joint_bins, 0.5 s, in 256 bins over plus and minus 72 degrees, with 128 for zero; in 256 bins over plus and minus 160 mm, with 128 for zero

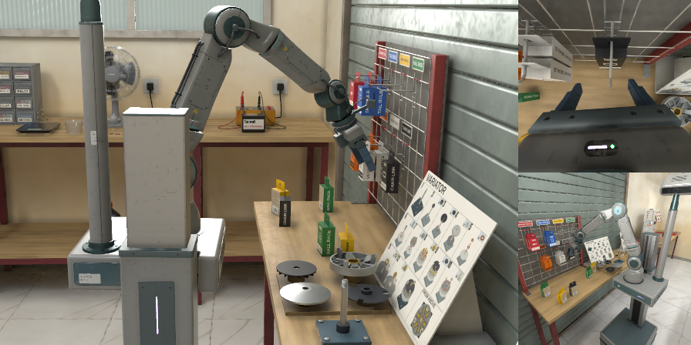R joints 70 17 5 110 -20 26 30, 261 -518 244, 8 -48 -87, -98 -19 2, 86. Torso joints 536. Base. Camera -1588 -234 674, 97 1 -24, 1 -100 1

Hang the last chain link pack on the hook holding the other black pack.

164 130 169 135 160 125 47 199 128 128 128 128
